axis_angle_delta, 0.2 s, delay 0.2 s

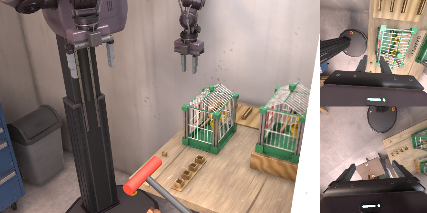R 405 -182 479, 0 0 -100, 0 100 0, 110. L 279 303 301, 0 -1 -100, 94 34 0, 36. Base. Camera 1314 -621 863, -71 53 -47, 61 79 -4

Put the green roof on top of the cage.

done
